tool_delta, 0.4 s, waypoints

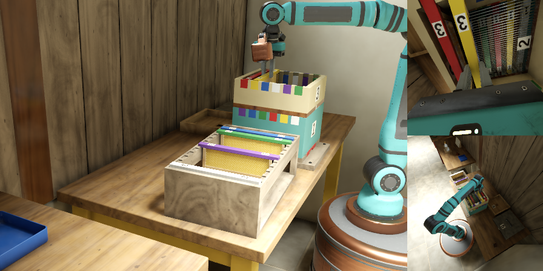R 252 308 1666, 1 100 0, 89 0 -45, 19. Camera 609, 1 32 95, 100 -3 0

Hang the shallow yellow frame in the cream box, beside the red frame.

R500500507500500500481
